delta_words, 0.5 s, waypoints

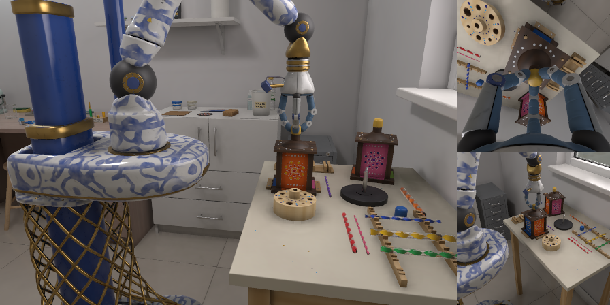R 179 189 868, 1 100 1, 21 -1 98, 18, tips 0 -14 145, 15 9 146, -16 9 146. Base. Camera 363, 0 28 96, 100 2 0

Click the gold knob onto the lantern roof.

R down 20 tipaway 0 open 3t500527483i466479471m534480473 B500500500
